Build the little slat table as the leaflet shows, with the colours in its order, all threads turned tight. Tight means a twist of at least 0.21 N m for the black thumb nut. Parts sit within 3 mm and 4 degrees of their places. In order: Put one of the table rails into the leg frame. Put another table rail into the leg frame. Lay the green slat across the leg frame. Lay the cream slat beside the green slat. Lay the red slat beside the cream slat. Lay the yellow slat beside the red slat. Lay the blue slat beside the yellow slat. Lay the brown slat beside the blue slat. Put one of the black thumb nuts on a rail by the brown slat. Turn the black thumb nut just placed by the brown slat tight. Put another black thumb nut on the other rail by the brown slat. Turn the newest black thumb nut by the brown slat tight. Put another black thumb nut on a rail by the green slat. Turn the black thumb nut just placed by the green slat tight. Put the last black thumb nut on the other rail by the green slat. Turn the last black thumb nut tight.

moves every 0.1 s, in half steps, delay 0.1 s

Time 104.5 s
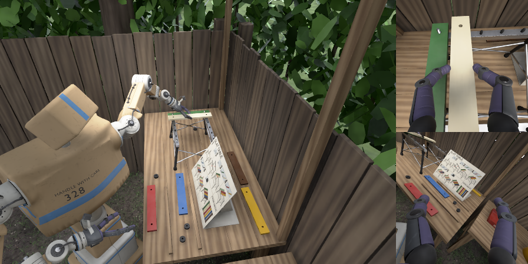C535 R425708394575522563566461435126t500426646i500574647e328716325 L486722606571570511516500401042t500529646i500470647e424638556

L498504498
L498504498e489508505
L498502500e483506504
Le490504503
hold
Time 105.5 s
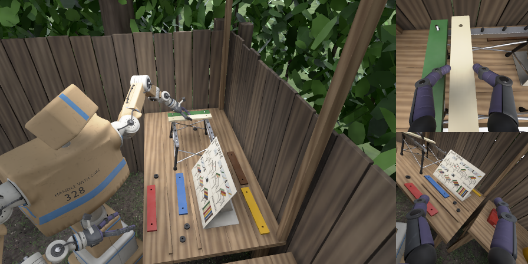C535 R425708394575522563566461435126t500426646i500574647e328716325 L486724606571570512516500401043t500530646i500470647e422639557

Lt500503500i500497500
Lt500504500i500495500
Lt500505500i500495500
hold
hold
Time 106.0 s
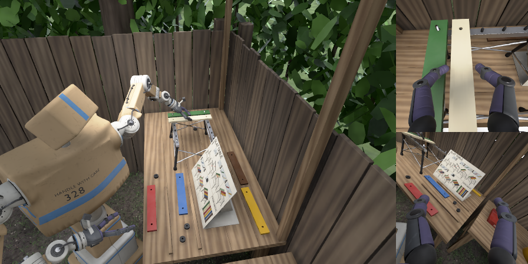C535 R425709394575522563566461435126t500426646i500574647e328716325 L486724606571570512516500401054t500536646i500465647e422639557

hold
Li500498500
hold
Li500498500
Li500498500
hold
L498496500t500504500i500494500
L498490500i500493500
L498484500i500493500
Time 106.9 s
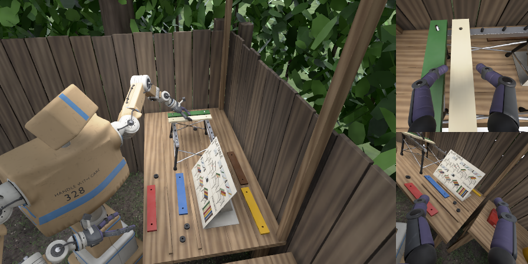C535 R425709394575522563566461435126t500426646i500574647e328716325 L486724606571570512516500401059t500538646i500463646e422639556

L498478500
L496470499i500501500
L496456501498498500500
L494440503496494499500
L489424511494482499500
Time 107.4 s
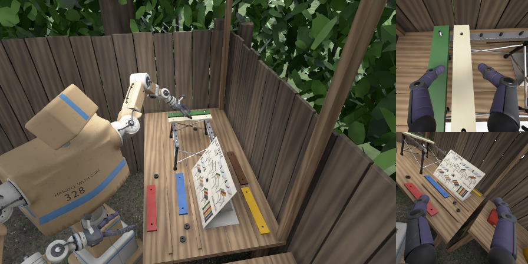C535 R425708394575522563566461435126t500426646i500574647e328716325 L486716607570570512517499402065t500540646i500459647e421633554

L482414518492468499500i500501500
L473418523490456499500
L462430525492448499500
L448444529494446499500
L437458534498444498500
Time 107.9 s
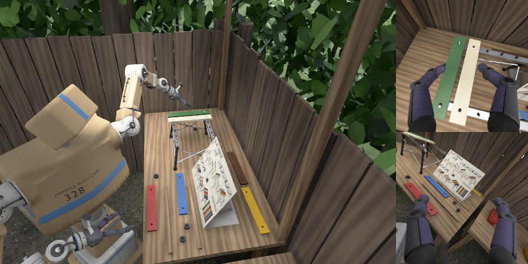C535 R425709394575522563566461435126t500426646i500574647e328716326 L479697613563571531550493414064t500540646i500460647e420616544

L444482539501448496500
L456500543501452492500
L470514540501460490500
L481520534501468490500
L489518523501478494500
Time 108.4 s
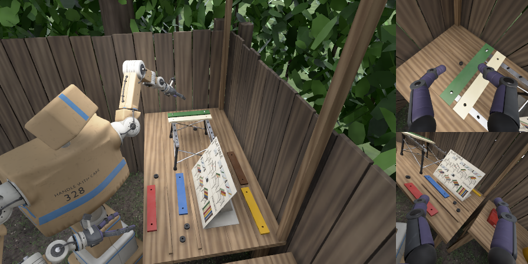C535 R425709394575522563566461435126t500426646i500574647e328716326 L468695623550568553579489440064t500540646i500460647e420614543

L494510513503486496500
hold
L498500500
hold
hold
B500499501
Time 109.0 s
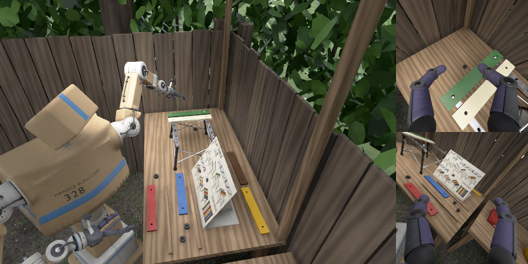C535 R425709394575522563566461435126t500426646i500574647e328716325 L467699627546566559585486449064t500540646i500460647e421616544

B501494510
B502485527
B504476545
B506469558
B507465562
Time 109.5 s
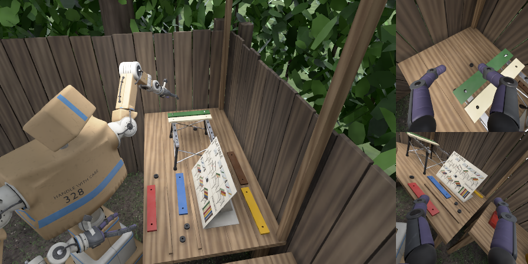C535 R425708393569522569571461442126t500426646i500574647e336715313 L446699629541566563589486457064t500540646i500460647e404615541

B507466560
B505473550
B503482534
B501492514
hold
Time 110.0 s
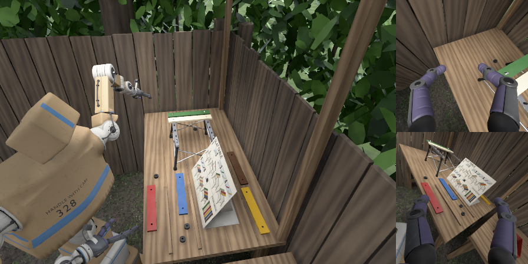C535 R426709390556521580580461455126t500426646i500574647e351716299 L406698625530566569595486472064t500540646i500460647e383616534

hold
hold
hold
L497494494500498500500
L500498488500488500500e527490495
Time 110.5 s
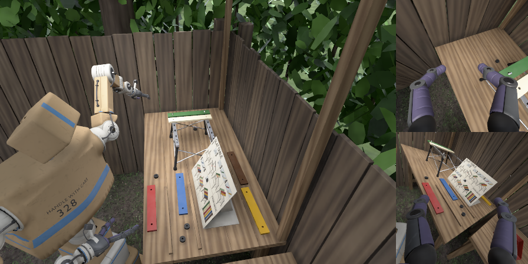C535 R426708390556522580580461455126t500426646i500574647e350716299 L407699626529566569595486473064t500540646i500460647e384616534

L503506476500478500500e554482491
L508516453500464502500e571474481
L513522429500452502500
L516528409500446502500
L515532401500446502500
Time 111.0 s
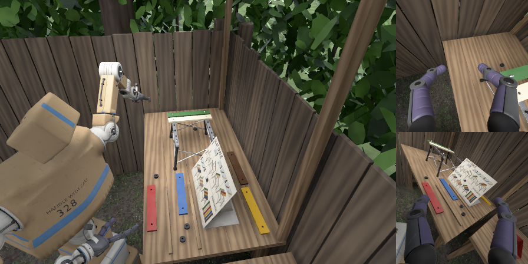C535 R426709390556522580580461454126t500426646i500574647e350716299 L408703615508567574599487501064t500540646i500460647e401609529

L516536395499446504500e591506482
L515536399499448504500
L513536399500448502500
L512538397500446502500
L511536399500446502500
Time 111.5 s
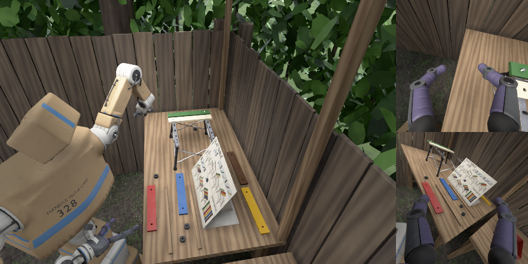C535 R426709390556522580580461455126t500426646i500574647e350716299 L411712589473566570588489545064t500540646i500460647e424614525

L511538399500444502500
L511538399498442500500
L511540399498440500500
L513542399496438499500
L513542399496436499500e541548497
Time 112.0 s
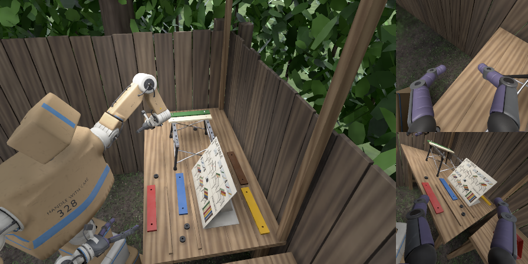C535 R426709390556522580580461455126t500426646i500574647e350716299 L414723562443566549557489582064t500540646i500460647e437627524

L511540401496436497500e533542496
L511538403496436497500
L513538403496436497500
L515538405494434497500
L514538409495436495500
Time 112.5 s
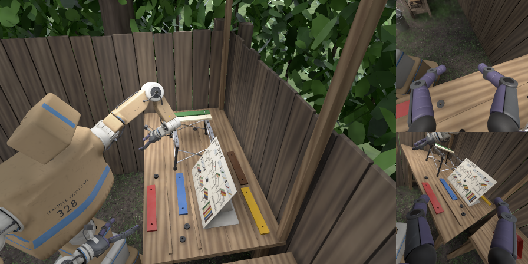C535 R426709390556522580580461455126t500426646i500574647e350716299 L417733537427567511506490599064t500540646i500460647e442638527

L514538407495434495500
L514534409495436495500
L516532411497436496500
L516532411497436496500
L516532411497436496500
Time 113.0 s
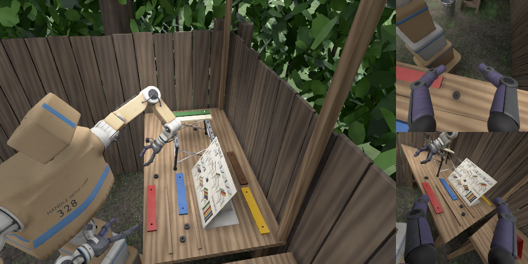C535 R426709390556522580580461455126t500426646i500574647e350716299 L421743512435569469450493586064t500540646i500460647e431650539

L520532412497438494500
L520532408497438496500
L522530408497436496500
L524530410497434496500
L524532412499434494500
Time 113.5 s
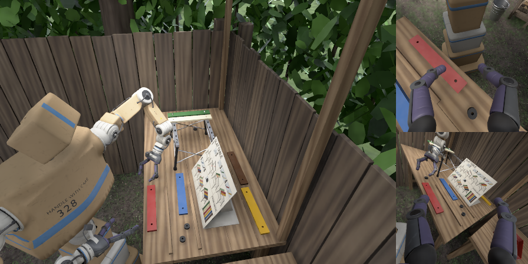C535 R426709390556522580580461455126t500426646i500574647e350716299 L427752488463570438412496548064t500540646i500460647e423653544

L523534414499436494500
L524536425499440494500
L521538436499444496500
L514538451501452496500
L508536467501462496500
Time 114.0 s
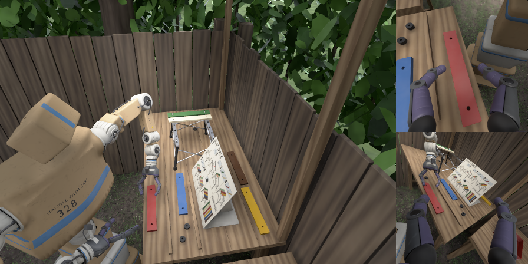C535 R426709390556522580580461455126t500426646i500574647e350716299 L434762468501569428400499498064t500540646i500460647e422666545

L504530482500478498500
L501522492
hold
L498502500
hold
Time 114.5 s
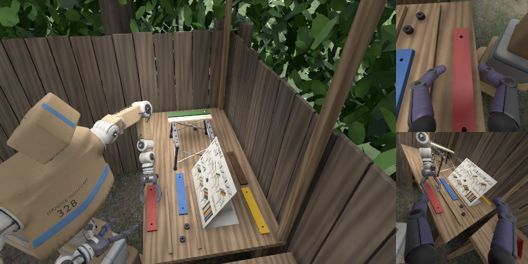C535 R426709390556522580580461455126t500426646i500574647e350716299 L435768465511569429401500484064t500540646i500460647e421672544

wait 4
L496498501
hold
hold
hold
L498512500
L498526502502500498500
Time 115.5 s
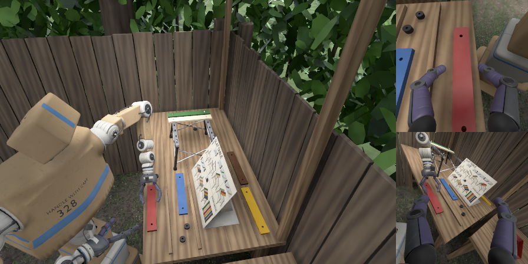C535 R426709390556522580580461455126t500426646i500574647e350716299 L435769465511569429401500484064t500540646i500460647e421673544

L498534502
L498532500
L498524500
L498516500
hold
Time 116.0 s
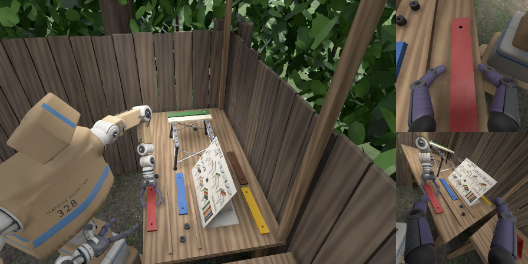C535 R426709390556522580580461455126t500426646i500574647e350716299 L435777465512570429401501484064t500540646i500460647e420680543

hold
L498498500
hold
Lt500495500i500505500
hold
Lt500495500i500505500
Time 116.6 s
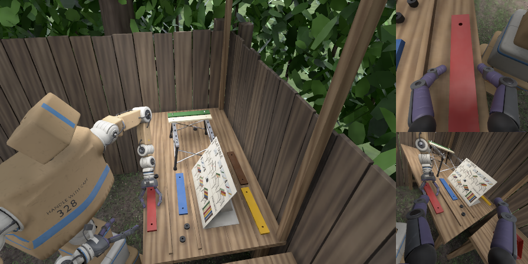C535 R426709390556522580580461455126t500426646i500574647e350716299 L435778465512570429401501484057t500537646i500463647e420680543

Lt500495500i500505500
Lt500495500i500505500
Lt500495500i500505500
Lt500495500i500505500
Lt500499500i500505500
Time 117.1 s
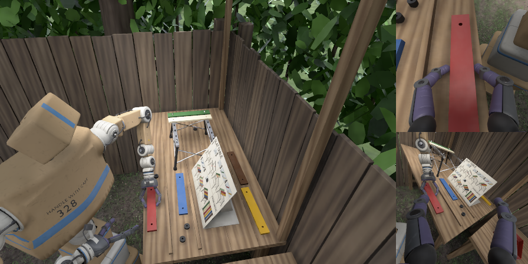C535 R426709390556522580580461455126t500426646i500574647e350716299 L435778465512570429401501484045t500531646i500470647e420680543

Lt500495499i500507499
Lt500490497i500514496
Lt500485496i500520494
hold
Lt500485496i500520494
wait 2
L498482500
L500464500
L501444504
L505430509
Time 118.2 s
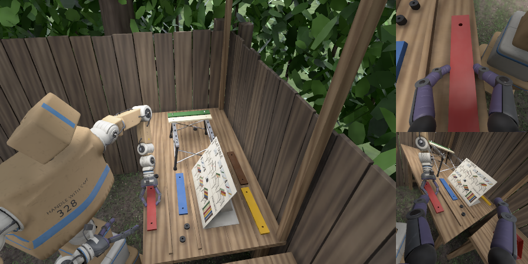C535 R426709390556522580580461455126t500426646i500574647e350716299 L435773466512570430401501484042t500529646i500471646e420674544

L510414519
L516404532
L522406547
L531412559
L535422569
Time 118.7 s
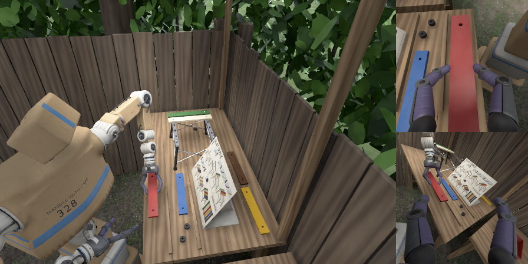C535 R426709390556522580580461455126t500426646i500574647e350716299 L440751474512570430401501484042t500529646i500471646e421647543

L538430578
L538440582
L537446584498496500500
L537448586498488500500
L539448590498480500500
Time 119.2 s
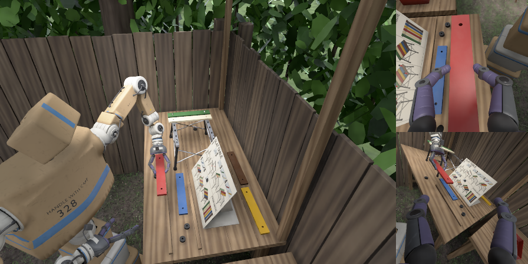C535 R426709390556522580580461455126t500426646i500574647e350716299 L450735495513570429402500483042t500529646i500470646e417631540

L535450589498476500500
L533454589498474500500
L531456589498470500500
L531458589498466502500
L524466578498466502500e473504508
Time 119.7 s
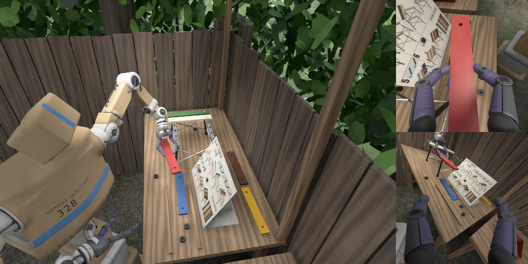C535 R426709390556522580580461455126t500426646i500574647e350716299 L460723519529569433408499460042t500529646i500470646e407629542

L520474563500470500500e471506508
L517478555500470500500e460508511
L516480550500470500500e454512512
L515480552500468500500e454512510
L515482552502468500500e457514508
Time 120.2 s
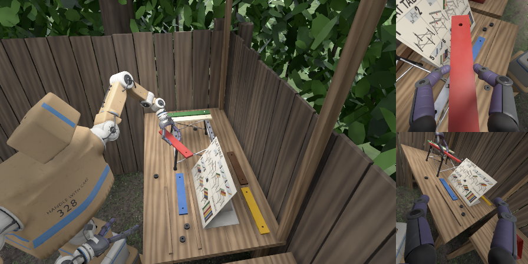C535 R426708390556522580580461455126t500426646i500574647e350716299 L466718535545568443423498436042t500529646i500470646e397631544

L517484555502466500500e457516508
L518484559502462500500e459518507
L521484569502454500500e461522507
L524484576502450500500e459534509
L529486585504444501500e460552513
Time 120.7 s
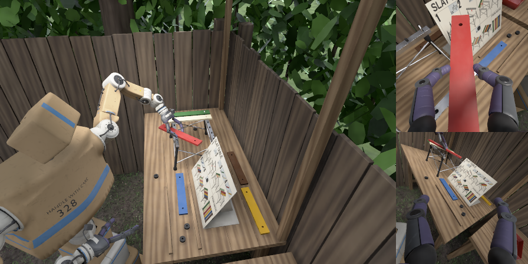C535 R426709390556522580580461455126t500426646i500574647e350716299 L473715552562569462450498414042t500529646i500470646e386637546

L534488591504440501500e470570516
L536492596504440501500e488578517
L534496593502444500500e512580516
L534502593502448500500e528576514
L531506583504456501500e543556508
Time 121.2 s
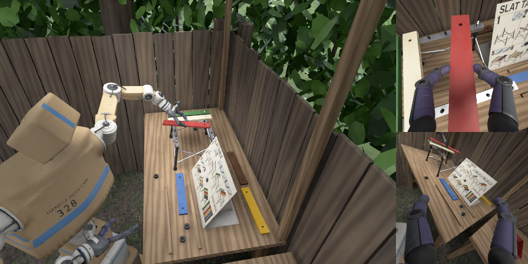C535 R426708390556522580580461455126t500426646i500574647e350715299 L482714577572570498498499400042t500529646i500470646e385656550

L526510566504472501500e546536504
Re500500502 L518512547502488500500e542526502
L510512528502496500500e532520502
L504510515e520514501
L499508506e510512499
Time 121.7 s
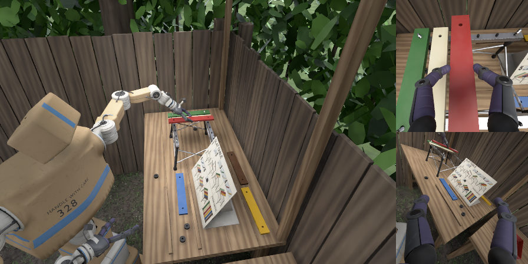C535 R426708390556522580580461455126t500426646i500574647e350716299 L488718591570570511515500401042t500529646i500470646e394663551

L498502500e504510499
L498500498
hold
hold
hold
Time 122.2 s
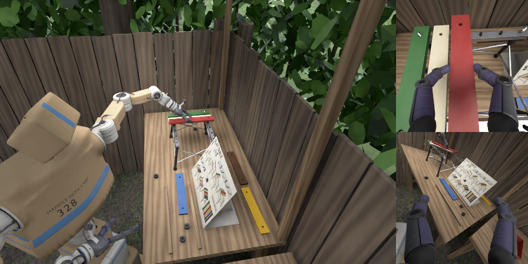C535 R426709390556522580580461455126t500426646i500574647e350716299 L488719591570570511515501401042t500529646i500470646e394664551

hold
hold
hold
L496494497
hold
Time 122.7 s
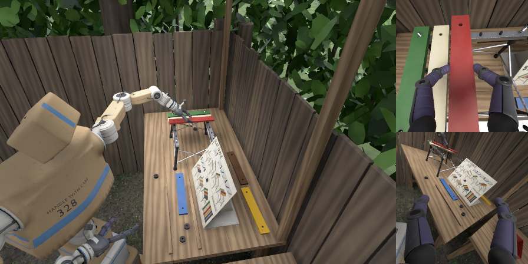C535 R426709390556522580580461455126t500426646i500574647e350716299 L488719591570570511515501401042t500529646i500470646e394664551

hold
L496494499
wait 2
L496500497
L496506497
L496508499500500498500e500518498
L494506499e498520498
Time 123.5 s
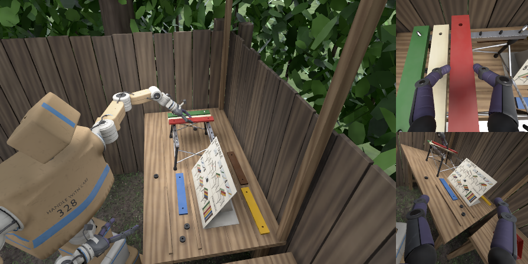C535 R426709390556522580580461455126t500426646i500574647e350716299 L488720591570570511515501401042t500529646i500470646e394664551

L494506499
L496506497
L498504498
L498502498500500498500
L496504499
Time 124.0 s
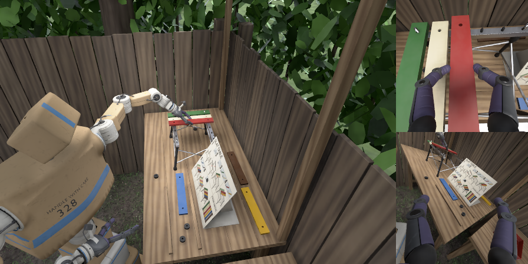C535 R426709390556522580580461455126t500426646i500574647e350716299 L488723591571569511515501401042t500529646i500470646e393668551

L496504499
hold
hold
hold
Lt500493499i500511498
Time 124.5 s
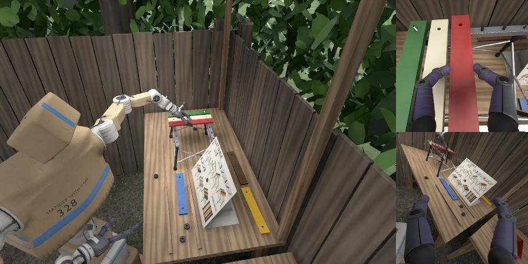C535 R426709390556522580580461455126t500426646i500574647e350716299 L488724592571569512515501401042t500529646i500470646e393668551

Lt500499500i500501500
Lt500502500i500498500
Lt500504500i500496500
Lt500506500i500494500
Li500496500
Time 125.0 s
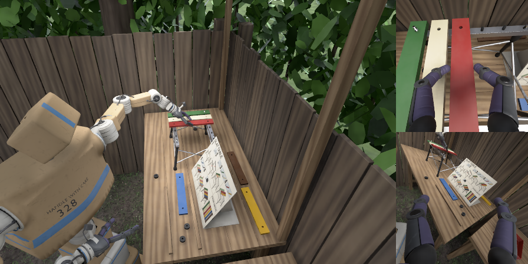C535 R426709390556522580580461455126t500426646i500574647e350716299 L488724591571569512515501401049t500533646i500468647e393668551

Lt500502500i500496500
hold
hold
Li500497500
Li500496500
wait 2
L496492499t500504500i500491500
L496484499i500490500
L498474498i500490500
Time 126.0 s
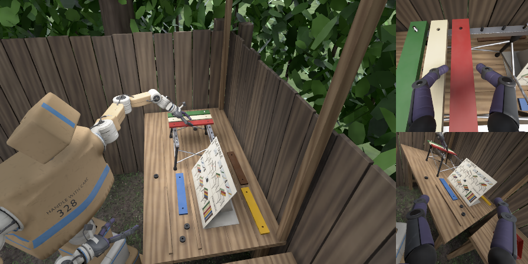C535 R426709390556522580580461455126t500426646i500574647e350716299 L488723592571569512515501401061t500538646i500461646e393668551

L499464494i500499500
L496448483500502502500i500503500
L492436469499506504500
L486442440499516508500i500503500
L483454415500528512500
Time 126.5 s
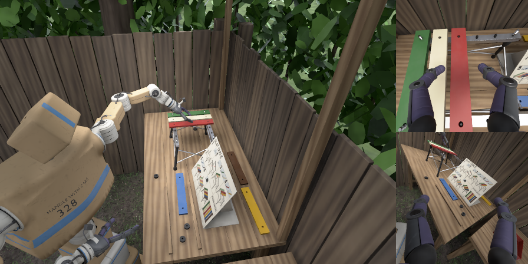C535 R426709390556522580580461455126t500426646i500574647e350716299 L487712587570570509513501401065t500540646i500459646e391663551

L483468403500536518500
L483474397499542522500
L487478397501544522500
L490476396503546523500e533450496
L495476399503540521500e535438493
